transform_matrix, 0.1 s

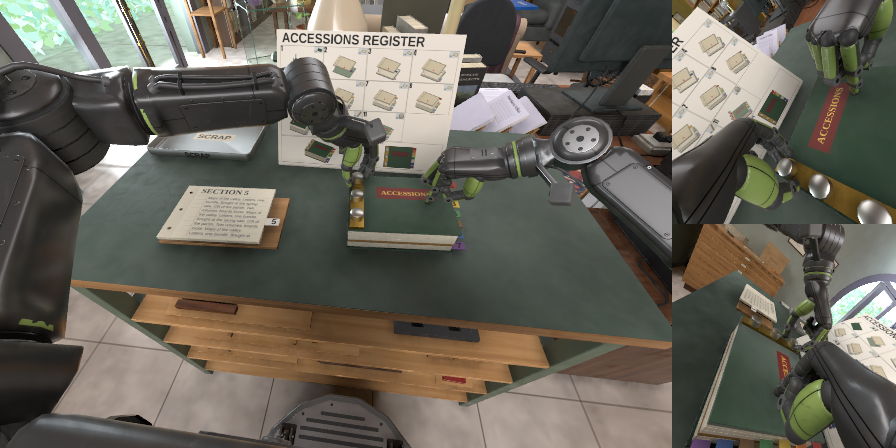R 497 -130 69, 7 35 -94, 19 92 35, 0, tips 21 44 80, 17 48 125, 6 44 75, -10 40 66, -20 34 61. L 535 18 80, 0 1 -100, -82 58 0, 27, tips 15 -26 124, 24 -68 125, 6 -69 125, -10 -40 66, -22 -39 59. Base. Head 7 49. Camera 98 9 430, 65 8 -75, 12 -99 0
right matrix: -0.980 0.187 0.073 0.497 0.201 0.916 0.347 -0.130 -0.002 0.354 -0.935 0.069; gripper: 0.000; thumb: 0.021 0.044 0.080; index: 0.017 0.048 0.125; middle: 0.006 0.044 0.075; ring: -0.010 0.040 0.066; little: -0.020 0.034 0.061
left matrix: -0.576 -0.818 0.000 0.535 -0.818 0.576 0.008 0.018 -0.006 0.005 -1.000 0.080; gripper: 0.027; thumb: 0.015 -0.026 0.124; index: 0.024 -0.068 0.125; middle: 0.006 -0.069 0.125; ring: -0.010 -0.040 0.066; little: -0.022 -0.039 0.059
base: 0.000 0.000 0.000
head: 0.120 0.852

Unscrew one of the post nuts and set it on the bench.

right matrix: -0.980 0.188 0.063 0.496 0.198 0.922 0.332 -0.130 0.004 0.338 -0.941 0.057; middle: 0.006 0.043 0.074
left matrix: -0.823 -0.569 -0.004 0.537 -0.569 0.823 0.002 0.018 0.002 0.004 -1.000 0.080; thumb: 0.016 -0.026 0.124; middle: 0.006 -0.068 0.125; ring: -0.010 -0.040 0.065; little: -0.021 -0.039 0.059
